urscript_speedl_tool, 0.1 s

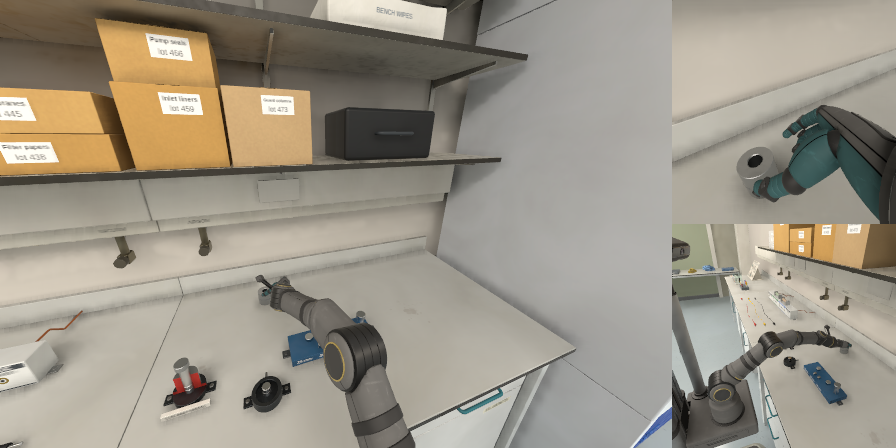R -237 524 687, -70 59 40, 49 0 87, 43, tips 13 1 104, 13 77 105, 5 37 62. Base. Camera 600, 0 36 93, 100 0 0

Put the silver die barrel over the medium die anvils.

speedl(in_tool([0.015, 0.007, 0.082, 0.00, 0.00, 0.00]), a=5)
rq_move(120)
set_thumb([0.000, 0.000, 0.000])
set_index([0.000, 0.000, 0.000])
set_middle([0.000, 0.000, 0.000])
set_base([0.000, 0.000, 0.00])
